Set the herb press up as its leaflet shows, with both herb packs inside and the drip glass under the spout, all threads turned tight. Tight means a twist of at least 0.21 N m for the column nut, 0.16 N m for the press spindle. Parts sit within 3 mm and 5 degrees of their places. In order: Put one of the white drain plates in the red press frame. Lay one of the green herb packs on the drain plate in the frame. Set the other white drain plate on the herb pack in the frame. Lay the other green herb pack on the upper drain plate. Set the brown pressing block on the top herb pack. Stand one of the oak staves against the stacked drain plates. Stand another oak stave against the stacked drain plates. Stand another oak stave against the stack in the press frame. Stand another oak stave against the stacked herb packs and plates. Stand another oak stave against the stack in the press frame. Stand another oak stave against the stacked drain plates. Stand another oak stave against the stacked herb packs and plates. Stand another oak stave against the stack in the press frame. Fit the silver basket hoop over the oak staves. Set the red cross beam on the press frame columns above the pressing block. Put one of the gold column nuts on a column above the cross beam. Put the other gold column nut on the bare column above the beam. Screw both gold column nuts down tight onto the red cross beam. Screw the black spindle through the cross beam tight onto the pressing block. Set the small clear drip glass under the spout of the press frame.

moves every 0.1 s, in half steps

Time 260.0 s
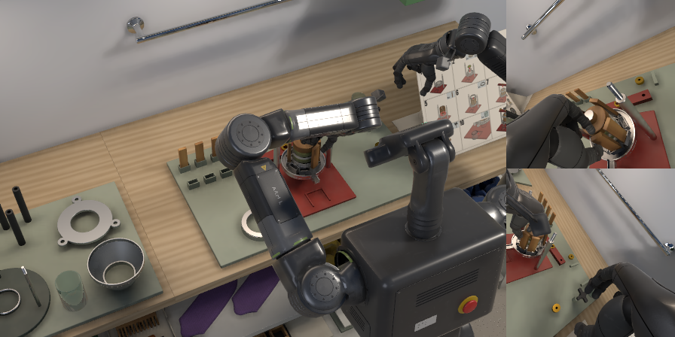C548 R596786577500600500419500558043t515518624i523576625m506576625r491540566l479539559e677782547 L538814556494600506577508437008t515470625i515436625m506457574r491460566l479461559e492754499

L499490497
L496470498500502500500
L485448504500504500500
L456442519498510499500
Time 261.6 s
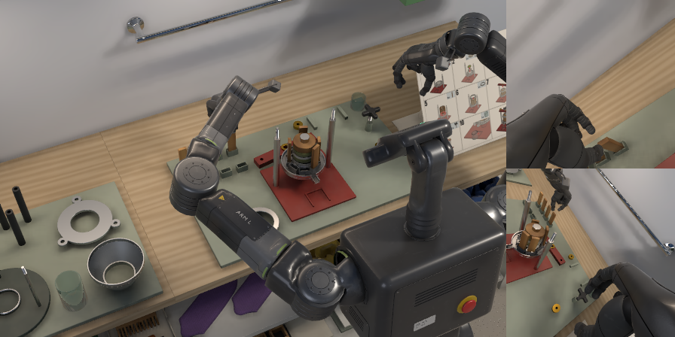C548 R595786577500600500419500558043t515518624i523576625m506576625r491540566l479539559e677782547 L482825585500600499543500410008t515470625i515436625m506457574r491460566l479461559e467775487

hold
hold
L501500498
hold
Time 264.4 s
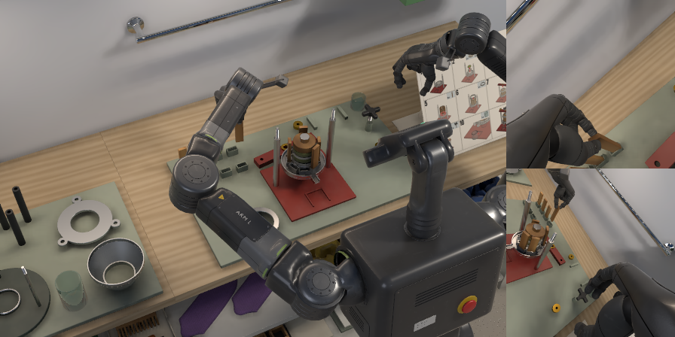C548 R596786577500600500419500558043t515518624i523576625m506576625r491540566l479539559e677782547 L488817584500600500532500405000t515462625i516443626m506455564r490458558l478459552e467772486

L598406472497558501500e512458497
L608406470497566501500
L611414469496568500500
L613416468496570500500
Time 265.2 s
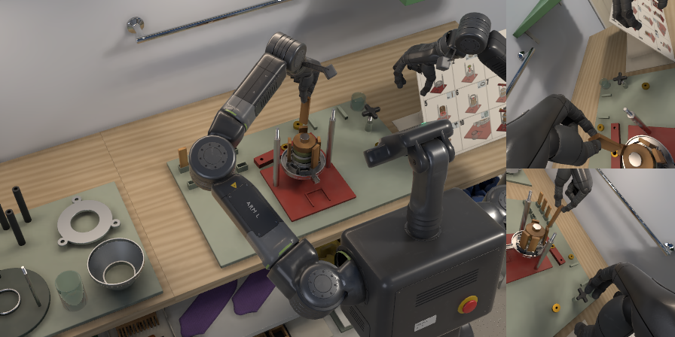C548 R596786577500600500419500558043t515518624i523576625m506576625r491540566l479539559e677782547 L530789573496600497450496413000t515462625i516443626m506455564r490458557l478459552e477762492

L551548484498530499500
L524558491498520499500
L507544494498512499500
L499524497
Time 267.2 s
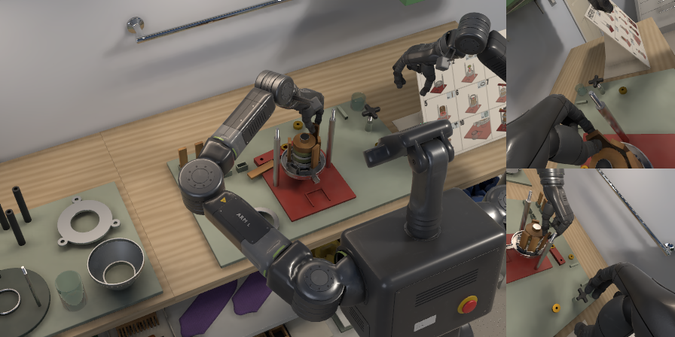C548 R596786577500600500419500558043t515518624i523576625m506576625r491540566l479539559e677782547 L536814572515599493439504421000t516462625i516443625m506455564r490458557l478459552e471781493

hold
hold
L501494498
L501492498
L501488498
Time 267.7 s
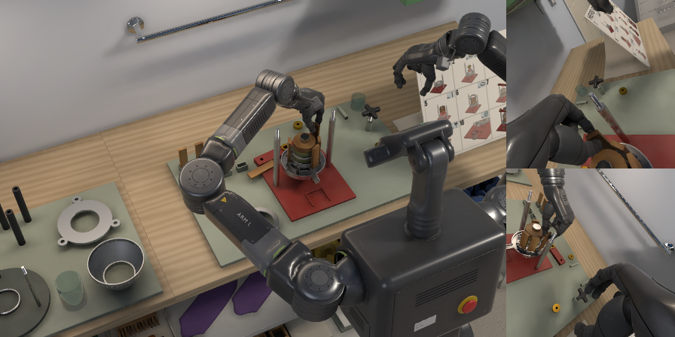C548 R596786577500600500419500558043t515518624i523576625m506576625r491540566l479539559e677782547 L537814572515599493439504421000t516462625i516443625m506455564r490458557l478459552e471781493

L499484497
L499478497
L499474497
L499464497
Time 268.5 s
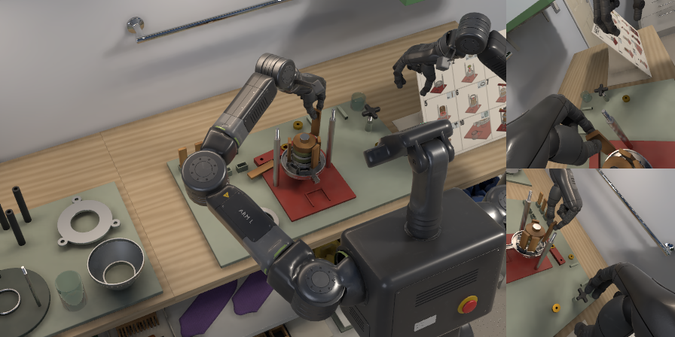C548 R596786577500600500419500558043t515518624i523576625m506576625r491540566l479539559e677782547 L537801572515599493439504421000t516462625i516443625m506455564r490458557l478459552e473775493

L499484497
hold
hold
hold
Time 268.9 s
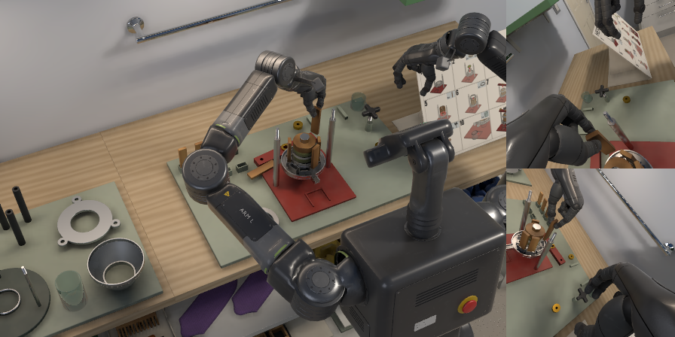C548 R596786577500600500419500558043t515518624i523576625m506576625r491540566l479539559e677782547 L537800572515599493439504421000t515462625i516443625m506455564r490458557l478459552e473774493

L501516498497502501500
L501536498494504504500
L500550500
L498546499
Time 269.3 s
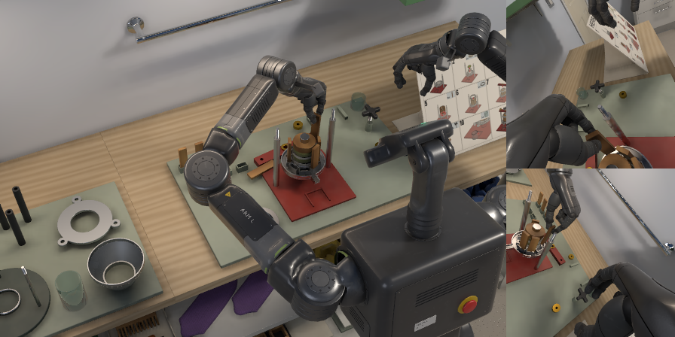C548 R596786577500600500419500558043t515518624i523576625m506576625r491540566l479539559e677782547 L537807572513599490437500422000t515462625i516443625m506455564r490458557l478459552e474777495

L497538497
L498528495
L498518495
L499514497
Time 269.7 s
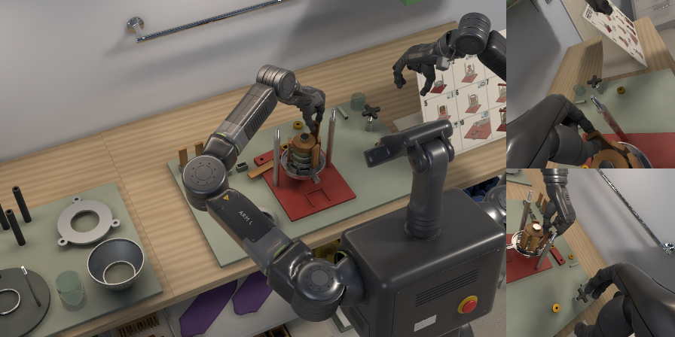C548 R596786577500600500419500558043t515518624i523576625m506576625r491540566l479539559e677782547 L537813572513599490437500422000t515462625i516443625m506455564r490458557l478459552e473780494

L499510497
L499508497
L499504497
hold
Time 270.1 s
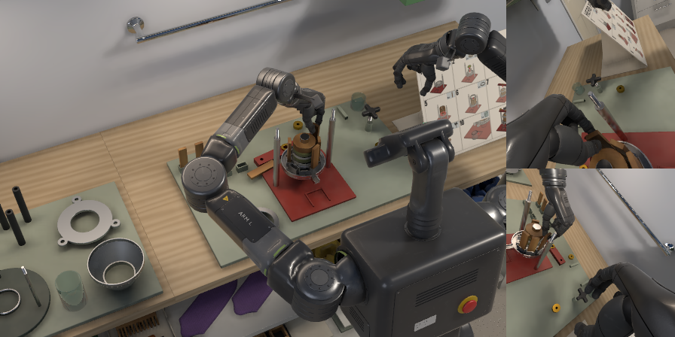C548 R596786577500600500419500558043t515518624i523576625m506576625r491540566l479539559e677782547 L537814572513599490437500422000t515462625i516443625m506455564r490458557l478459552e472781494

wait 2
Lt500495499i500504499
Lt499500500i500501500
Lt500501500i500499500
Lt500502500i500499500
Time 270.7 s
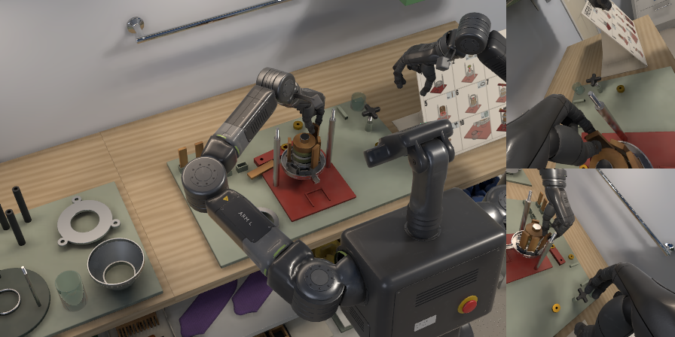C548 R596786577500600500419500558043t515518624i523576625m506576625r491540566l479539559e677782547 L537814572513599490437500422000t515463625i516442626m506455564r490458557l478459552e472781494

Lt501502500i500498500
Lt501502500i500497500
Lt500506499i499494499m500500502r500501502l500500502
Lt500506499i499496500m500499504r500503503l500500503
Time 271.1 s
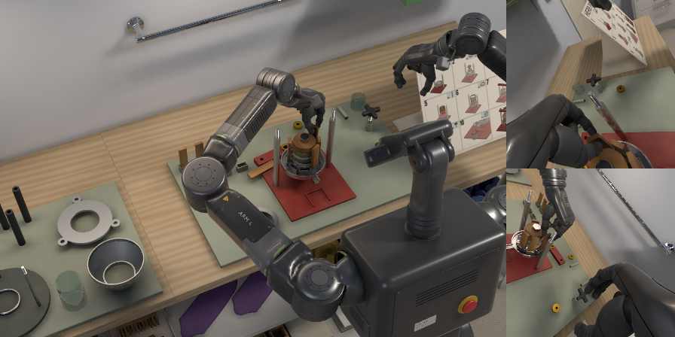C548 R596786577500600500419500558043t515518624i523576625m506576625r491540566l479539559e677782547 L537814572513599490437500422004t515466625i516439625m506455564r490458558l478459553e473781494

Lm500501506r500501506l500502505
Lt500502500m500500504l500501503
hold
Lt500499500m500500502r500500502l501500502
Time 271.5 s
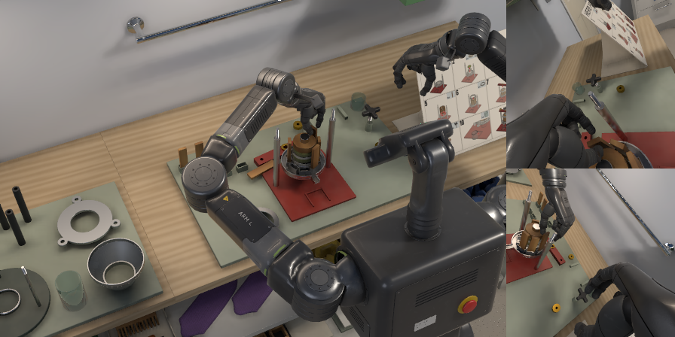C548 R596786577500600500419500558043t515518624i523576625m506576625r491540566l479539559e677782547 L537814572513599490437500422010t515471624i515436626m507455570r490459564l478460557e473781494

Lt500499500r500500502
L501496498m500500502
Lm500500502r500500501l500501501e502494501
hold
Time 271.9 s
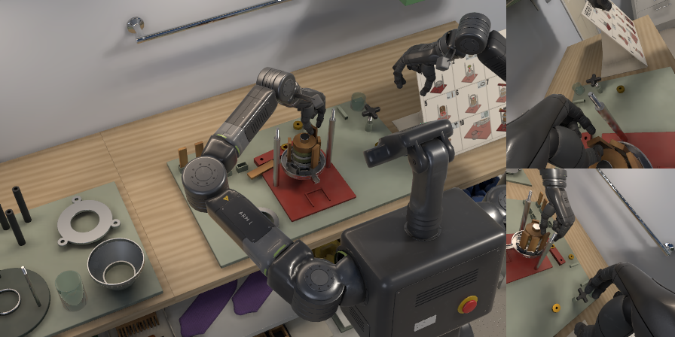C548 R596786577500600500419500558043t515518624i523576625m506576625r491540566l479539559e677782547 L537814572513599490437500422009t515470624i515437626m507456572r490459565l479460559e473781494

L496482498500498500500m500500502
L492460499499492502500
L470446499501482503500m500501501
L437454504500470504500
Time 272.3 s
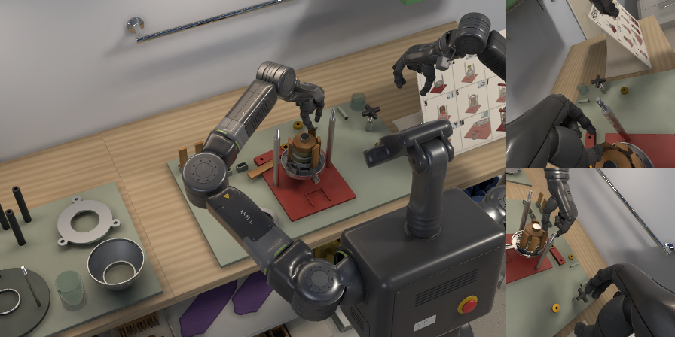C548 R596786577500600500419500558043t515518624i523576625m506576625r491540566l479539559e677782547 L535808572512599491442500419009t515470624i515437626m507456574r490460566l478461559e473777493

L399478509501456507500e471470463
L375504513500444509500
L368526515502436510500
L368538515502430510500
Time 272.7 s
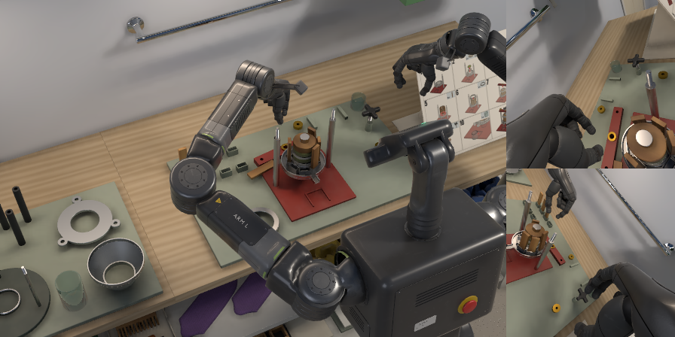C548 R596786577500600500418500558043t515518624i523576625m506576625r491540566l479539559e677782547 L513808575510599495473498404008t515470624i515437626m507457574r490460566l478461559e466773485

L373544514501430512500
L372548516501430512500e487496481
L374550517501434512500
L376552516501440512500
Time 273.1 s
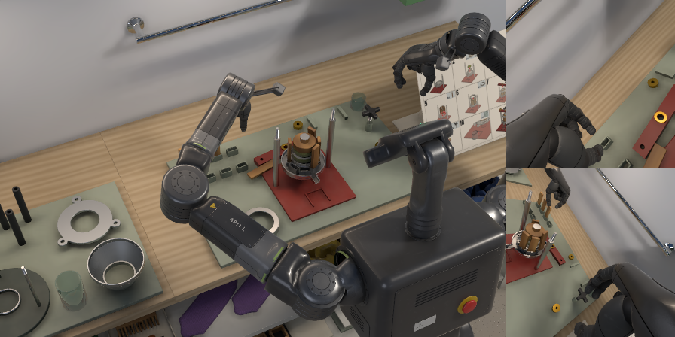C548 R596786577500600500419500558043t515518624i523576625m506576625r491540566l479539559e677782547 L488817579505600499519498402008t515470624i515437626m507457574r490460566l478461559e463773481

L398552511502454510500
L430546508502472505500
L463532503501486503500
L485516500
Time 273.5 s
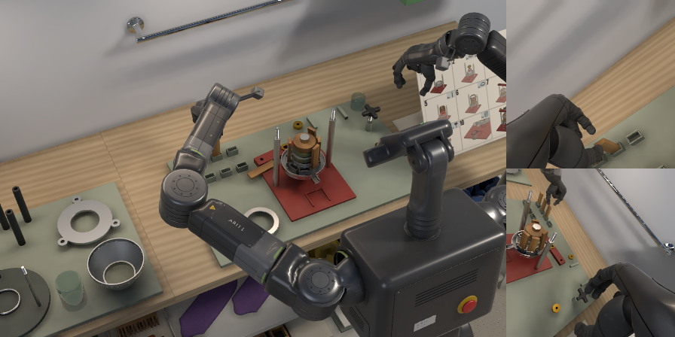C548 R595786577500600500419500558043t515518624i523576625m506576625r491540566l479539559e677782547 L472827581501600500541500409008t515470624i515437626m507457574r490460566l478461559e462777481

L499502497501498503500
hold
L501498498
L499500497t500497500i500504500
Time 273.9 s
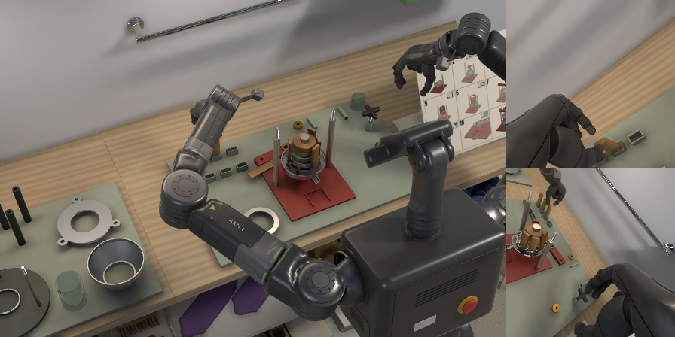C548 R596786577500600500419500558043t515518624i523576625m506576625r491540566l479539559e677782547 L472827581500600500542500409008t515470624i515437626m507457574r490460566l478461559e462777481

L499510497t500495500i501506500
L500520496i501506500
L500524496t500495500i501506500
L499518497t500496500i501506500e501502503
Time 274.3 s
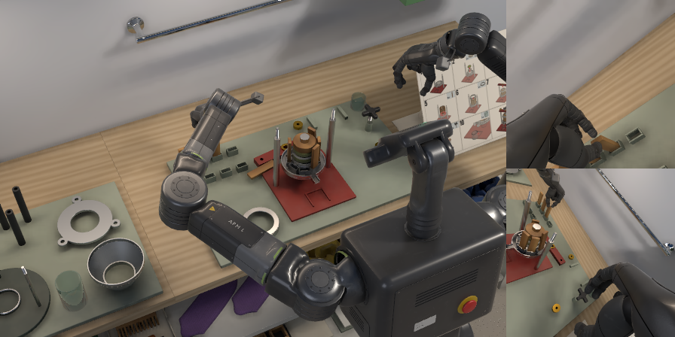C548 R596786577500600500419500558043t515518624i523576625m506576625r491540566l479539559e677782547 L472831581500600500542500409000t515465624i516443626m507457574r490460566l478461559e462779481

Lt500496500i501506499
Lt500497499i501506498
Lt501492497i501508496m500500497r500500497l501500498
Li501507497
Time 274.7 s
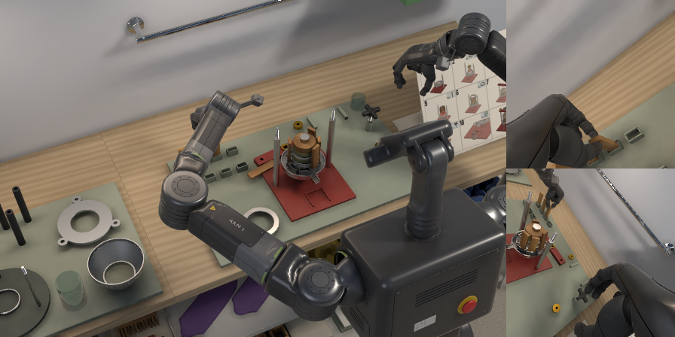C548 R596786577500600500419500558043t515518624i523576625m506576625r491540566l479539559e677782547 L472832581500600500542500409000t515465625i517446626m507457573r490460565l479461559e462778481

Lt501490497i501508497m500500497r500500497l501500497
Li501509498m500500497r500500497
Lm500500497l500500498
Lt501492498m500500497r500500497l500500498
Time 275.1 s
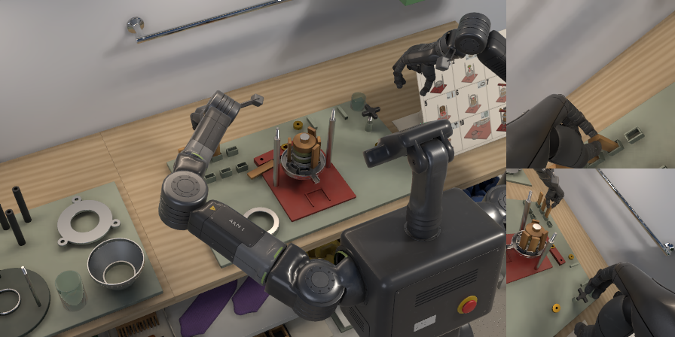C548 R596786577500600500419500558043t515518624i523576625m506576625r491540566l479539559e677782547 L472832581500600500542500409000t515464624i516445626m507457569r490460561l479461556e462778481

Lm500500497r500500497l500499498
hold
Lm500499498r500499498l500499498
L499494497
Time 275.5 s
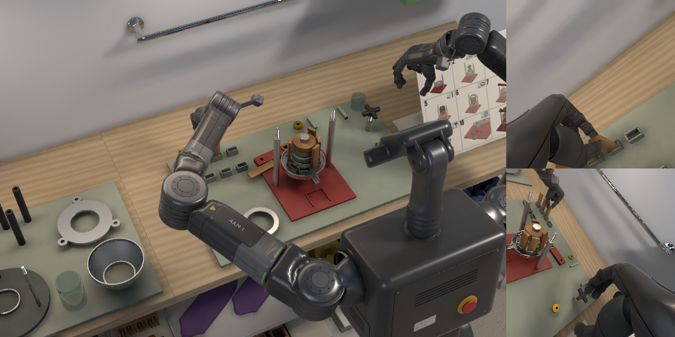C548 R596786577500600500419500558043t515518624i523576625m506576625r491540566l479539559e677782547 L472832581500600500542500409000t515464625i516446626m507456566r490459558l479460553e462778481

L499488497
L499476497m500500499r499499499l500499499
L502464496
L519448493498496499500
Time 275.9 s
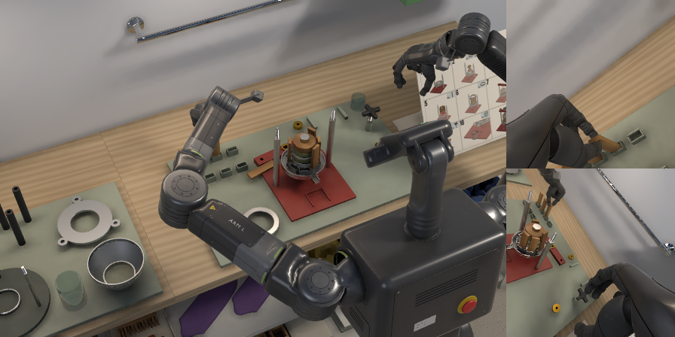C548 R596786577500600500419500558043t515518624i523576625m506576625r491540566l479539559e677782547 L472827581500600500542500409000t515464625i516446626m507456565r490458557l478459552e462777481

L551436488498488499500
L587428483498478499500
L614426477498470499500e543440531
L626424474496464498500e560432538
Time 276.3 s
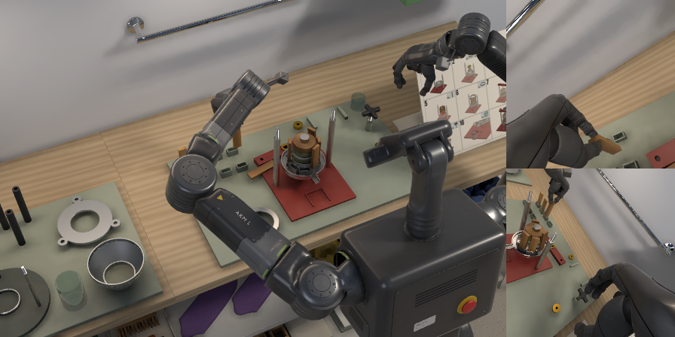C548 R596786577500600500419500558043t515518624i523576625m506576625r491540566l479539559e677782547 L489814577501600500556499417000t515464625i516446626m507456565r490458557l478459552e466769484

L631426474495462498500
L631430474495464498500
L626436474496468498500
L605454477496474498500
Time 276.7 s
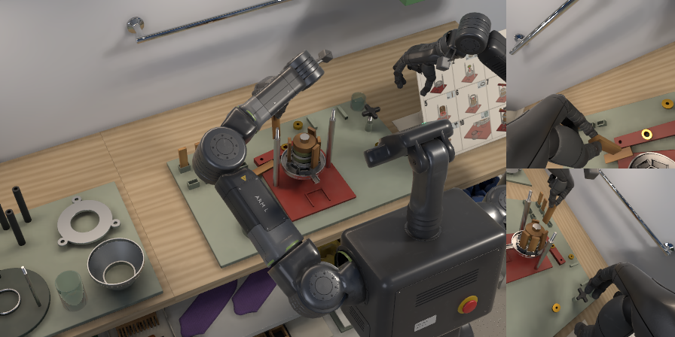C548 R596786577500600500419500558043t515518624i523576625m506576625r491540566l479539559e677782547 L511802573502600498572497430000t515464625i516446626m507456565r490458557l478459552e481757492

L574478483498484499500
L540496490498492499500
hold
hold
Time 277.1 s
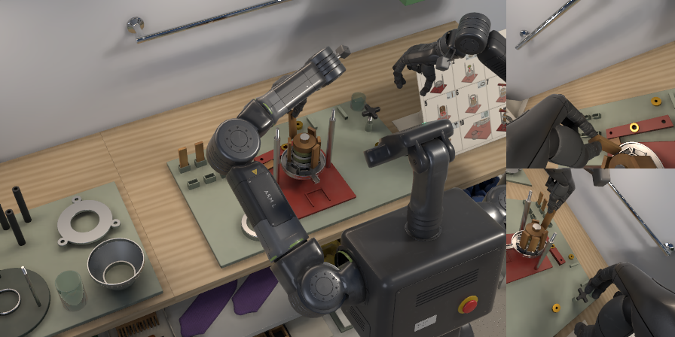C548 R596786577500600500419500558043t515518624i523576625m506576625r491540566l479539559e677782547 L522800571503600497577496436000t515464625i516446626m507456565r490458557l478459552e487755496

hold
hold
L502518496504500502500e500500500
L501536494507500503500
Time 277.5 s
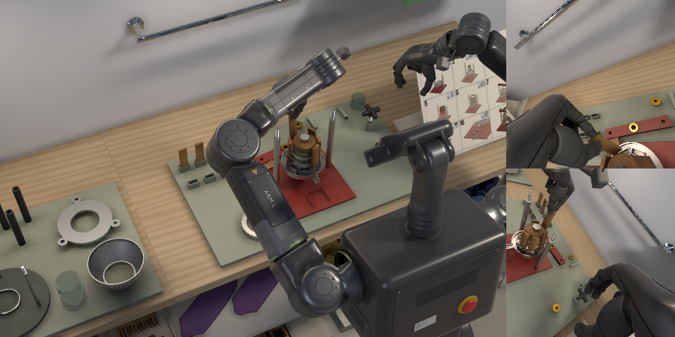C548 R596786577500600500419500558043t515518624i523576625m506576625r491540566l479539559e677782547 L522802571502600498577497436000t515464625i516446626m507456565r490458557l478459552e487755496

L499548493
L498546495
L499538497
L501530498
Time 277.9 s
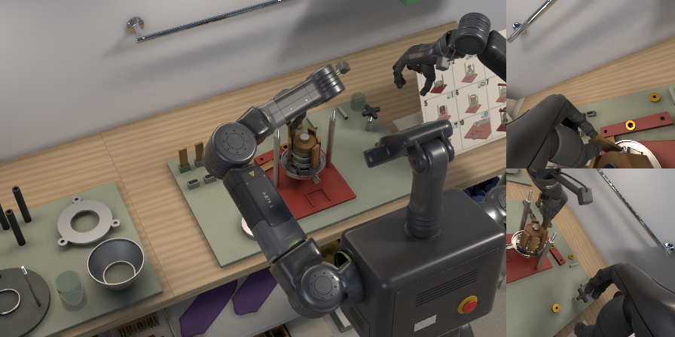C548 R596786577500600500419500558043t515518624i523576625m506576625r491540566l479539559e677782547 L522811571501600500577499436000t515464625i516446626m507456565r490458557l478459552e486758497

L501518498
L500514496
L500510496
L499508497
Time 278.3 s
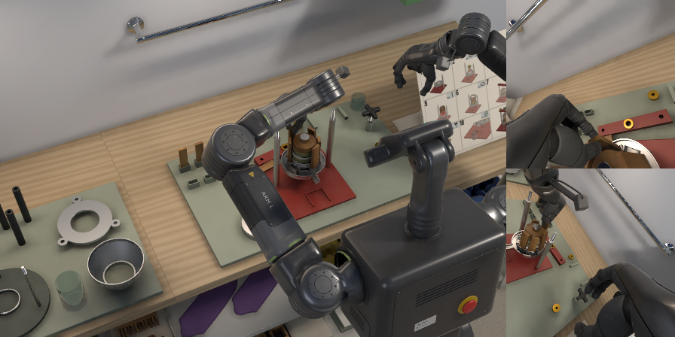C548 R596786577500600500419500558043t515518624i523576625m506576625r491540566l479539559e677782547 L522813571501600500577499436000t515464625i516446626m507456565r490458557l478459552e485760497

hold
L499500497
hold
hold
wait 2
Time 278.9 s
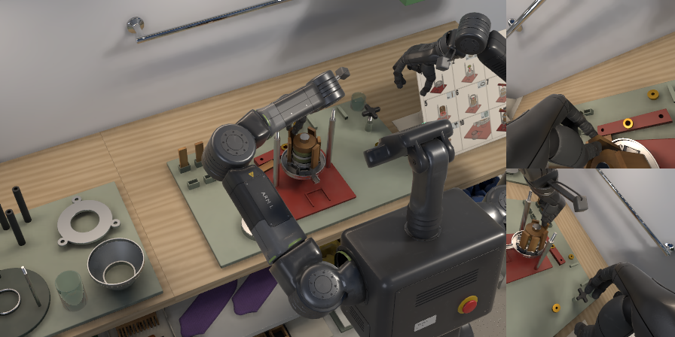C548 R596786577500600500419500558043t515518624i523576625m506576625r491540566l479539559e677782547 L522814571501600500577499436000t515464625i516446626m507456565r490458557l478459552e485760497

L497496497
hold
Lt502491497r500499500
hold
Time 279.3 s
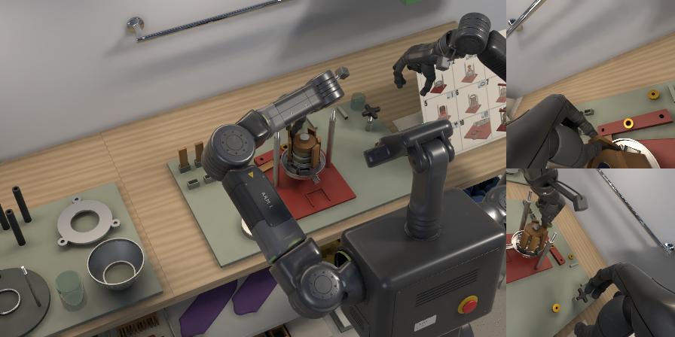C548 R596786577500600500419500558043t515518624i523576625m506576625r491540566l479539559e677782547 L522814571501600500577499436000t515464625i516446626m507456565r490458557l478459552e485760497

hold
Lt501496499i501504499
Lt499500500i500501500r500501500
Lt500501500i500499500
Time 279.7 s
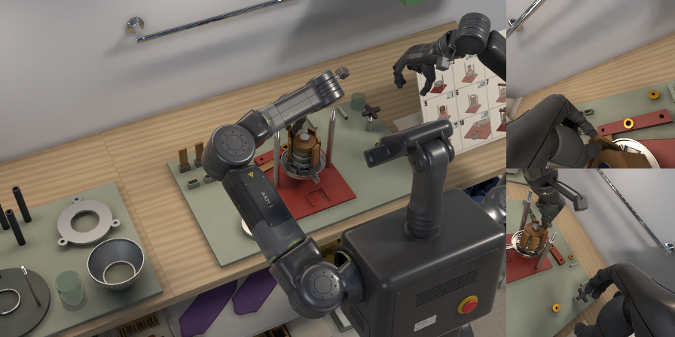C548 R596786577500600500419500558043t515518624i523576625m506576625r491540566l479539559e677782547 L522814571501600500577499436000t515464625i516445627m507456565r490458557l478459552e485760497

Lt500502500i500499500
Lt500502500i500498500
Lt500502500i499495500
Lt500506499i498486499m500501504r500500502l500501502
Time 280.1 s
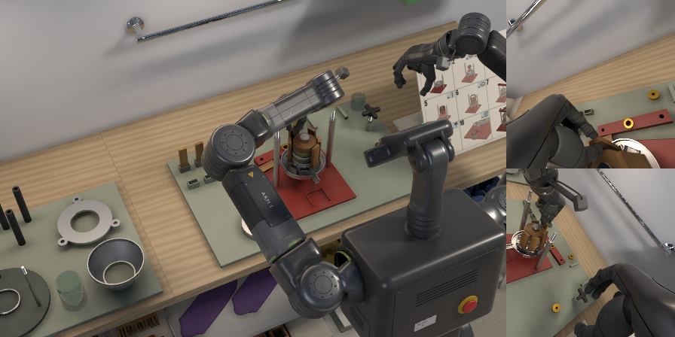C548 R596786577500600500419500558043t515518624i523576625m506576625r491540566l479539559e677782547 L522814571501600500577499436003t515468625i516445626m507456565r490458557l478459552e485760497

Lt500506499i498484498m500500506r500502503l500500503
Lt500503500i499492498m500500506r500501506l500501503
Lt500498500i500499500m499500505r500500504
Li500503501r500500503l501502503
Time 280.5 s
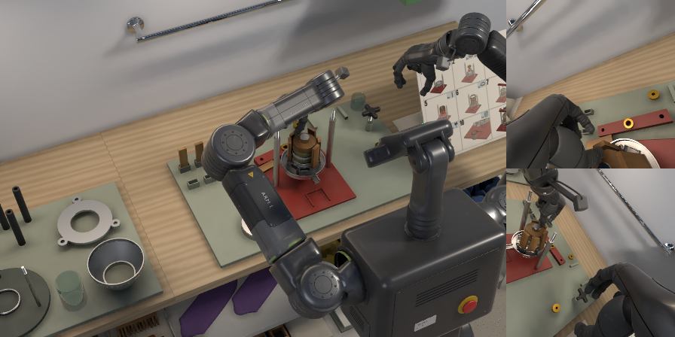C548 R596786577500600500419500558043t515518624i523576625m506576625r491540566l479539559e677782547 L522814571501600500577499436011t515471624i515434626m506457572r490459563l478460555e485760497

Lr500500502l501501504
Lm500500502r500500502
L498498499r500500502
Ll500500501
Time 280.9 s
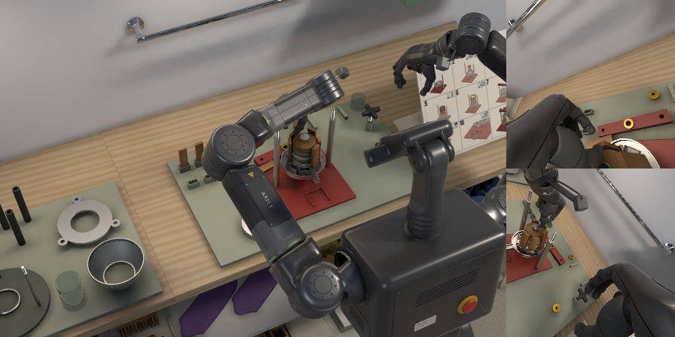C548 R596786577500600500419500558043t515518624i523576625m506576625r491540566l479539559e677782547 L522814571501600500577499436009t515470624i515436626m506457574r490460565l479461559e485760497

L499496497r500500501
L497484497
L493462497500502500500
L474448499502506501500e489476480
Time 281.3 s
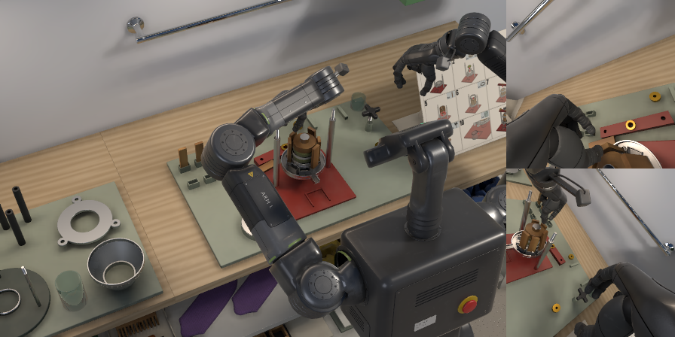C548 R596786577500600500419500558043t515518624i523576625m506576625r491540566l479539559e677782547 L521811571501600500577499436009t515470624i515436626m506457574r490460566l478461560e485759497

L446452502502512501500
L412474504500516500500
L386502505500522500500
L370526506500526500500
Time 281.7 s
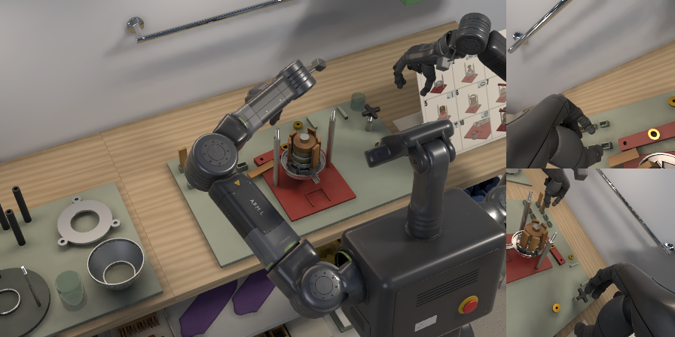C548 R596786577500600500419500558043t515518624i523576625m506576625r491540566l479539559e677782547 L507806572501600500570499428009t515470624i515436626m506457574r490460566l478461560e476759490

L367540507502530501500e426544444
L371548507502530501500e438544448
L374550506502530501500e446548454
L379554506502526501500e455552460
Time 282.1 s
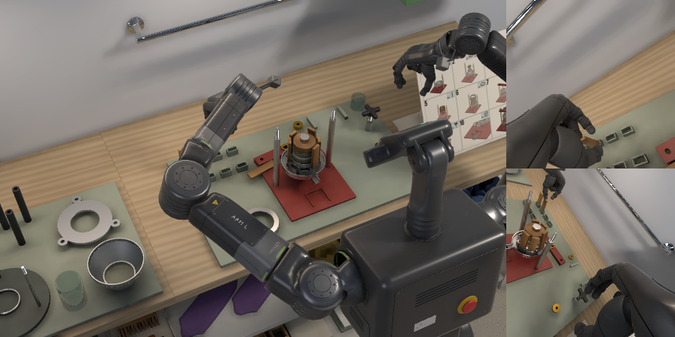C548 R596786577500600500419500558043t515518624i523576625m506576625r491540566l479539559e677782547 L478816574501600500552499415009t515470624i515436626m506457574r490460566l478461560e463768480

L385554507502522501500e466548469
L406552503502518501500e476542480
L437542502502512501500e486530492
L470528499
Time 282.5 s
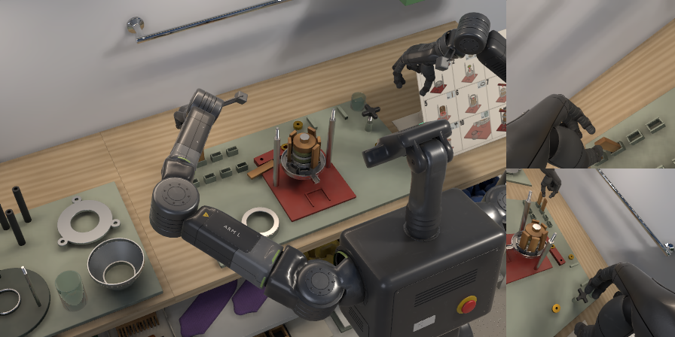C548 R595786577500600500419500558043t515518624i523576625m506576625r491540566l479539559e677782547 L462826575500600500542500409009t515470624i515436626m506457574r490460566l478461560e458776475

L492512499
L496502498500500500500
L501498498
hold
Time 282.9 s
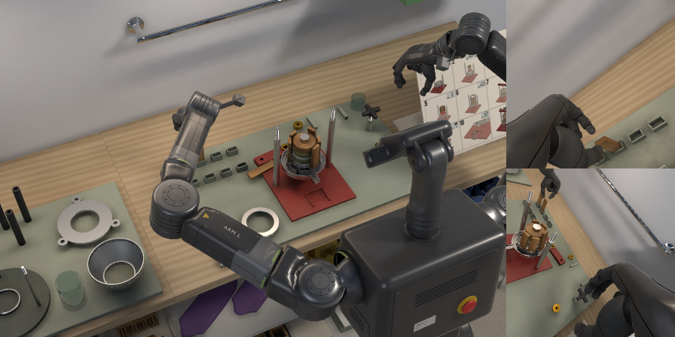C548 R596786577500600500419500558043t515518624i523576625m506576625r491540566l479539559e677782547 L461827575500600500542500409009t515470624i515436626m506457574r490460566l478461560e458777475

L501500498t500498500i500504500
L499510497t500496500i501506500
L499520497t500496500i501507500
L501524498t500496500i501507500
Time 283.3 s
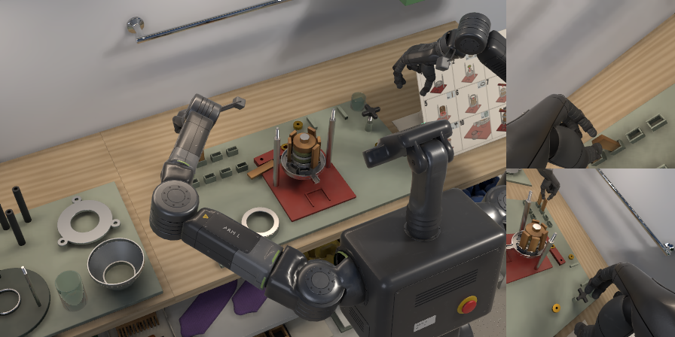C548 R596786577500600500419500558043t515518624i523576625m506576625r491540566l479539559e677782547 L461830575500600500542500409002t515466624i516442626m506457575r490460566l478461560e457778475

L500516500t500496500i501507500
L501508498t500496500i501506499
L499502497t501498499
Lt501493498i501508497m500500497r500500498l501500498
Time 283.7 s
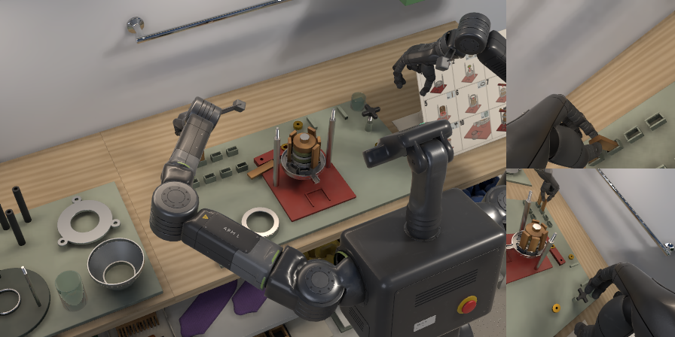C548 R596786577500600500419500558043t515518624i523576625m506576625r491540566l479539559e677782547 L461832576500600500542500409000t515466625i517446626m506457574r490460566l478461560e457779475

Lt501492497r500500497
Lt501491497i501508497m500500497l501500497
Lm500500497r500500497
Lt501492498m500500497r500500497l500500497
Lm500500497
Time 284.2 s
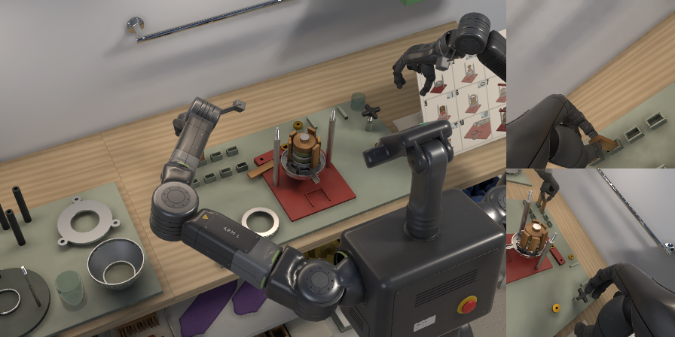C548 R596786577500600500419500558043t515518624i523576625m506576625r491540566l479539559e677782547 L461832576500600500542500409000t515465624i516446626m506457570r490460562l479461556e457779475

Lm500500497r500500497l500499498
hold
Lm500500497r500499498l500499498
L501494498
